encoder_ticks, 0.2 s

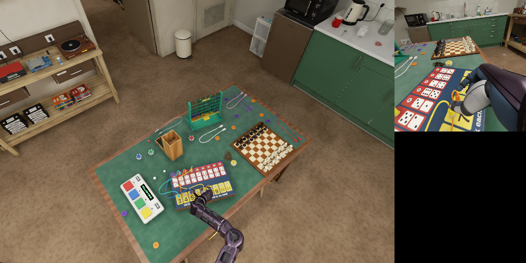R joints 43 78 -57 89 23 -77 158, 466 -601 129, 63 -35 -70, -48 -88 0, 12, tips 13 22 104, 13 57 106, 5 37 62, -8 34 55, -18 32 50. Torso joints 604. Base. Camera 119 -195 1472, 42 -41 -81, -69 -72 0
2535,2937,1398,3055,2315,1166,3847,12,13,22,104,13,57,106,5,37,62,-8,34,55,-18,32,50,604,0,0,2048

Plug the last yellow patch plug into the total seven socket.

2554,2903,1332,2997,2296,1210,3883,13,12,22,105,13,57,106,5,36,62,-8,34,55,-17,32,50,604,0,0,2048
